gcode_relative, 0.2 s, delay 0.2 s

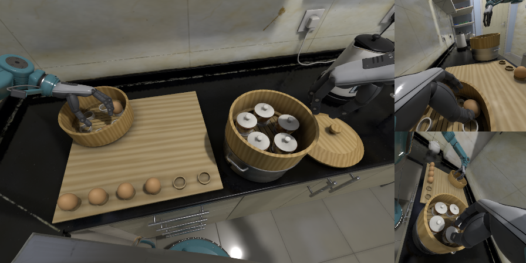R 438 -243 249, 1 0 -100, 36 93 0, 18, tips 15 30 124, 21 64 125, 4 63 125. L 481 367 98, -35 -39 -85, -64 76 -9, 56, tips 15 -11 125, 21 -82 125, 4 -82 125. Base. Head 6 54. Camera 148 8 533, 58 6 -81, 11 -99 0

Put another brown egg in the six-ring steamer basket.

T1 G91 G1 X0.0 Y0.0 Z0.0 A0.0 B0.0 C0.0 S17.9
T2 G91 G1 X-1.1 Y-1.0 Z-5.1 A0.0 B0.0 C0.0 S56.0
